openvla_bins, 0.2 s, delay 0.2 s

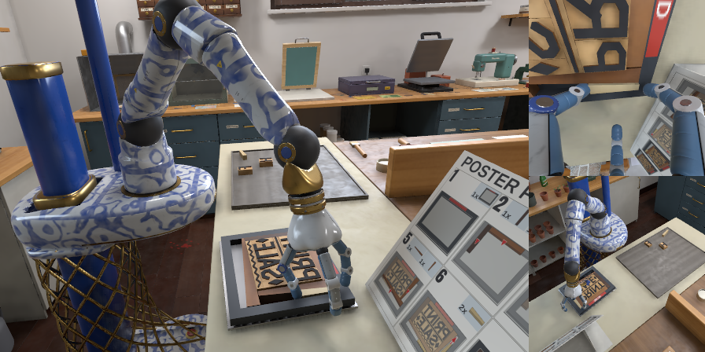R 104 199 573, 21 97 15, 90 -13 -41, 84, tips 0 -51 147, 43 25 147, -43 25 146. Base. Camera 452, -4 -92 -39

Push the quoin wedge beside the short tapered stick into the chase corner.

125 127 127 128 128 128 150 128 128 128 128 128 128 128 128 128 128 128 128
